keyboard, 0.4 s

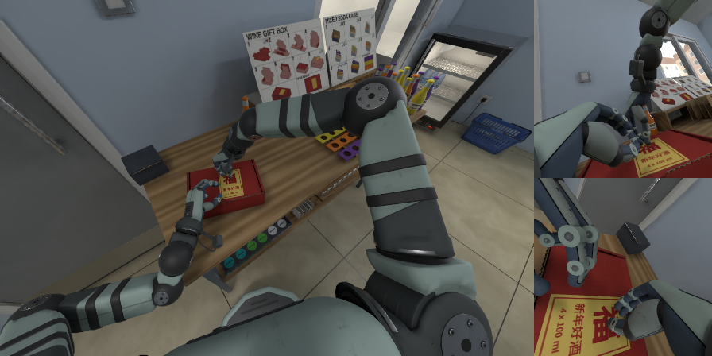R -139 477 391, 7 99 -10, -86 11 51, 14, tips 13 27 105, 17 54 106, 4 53 106, -10 52 102. L -149 441 299, 43 50 75, 33 69 -65, 20, tips 12 -23 104, 20 -55 105, 6 -56 105, -8 -34 55. Base. Camera 1366, 0 79 62, 100 0 0

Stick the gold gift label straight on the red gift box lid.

R> d7 r25 s10 i1 e3 j1 z22 thumb 0 -7 0 index 0 1 -1 middle 0 2 -3 ring 0 6 0 L> a26 r8 w7 k8 e8 j8
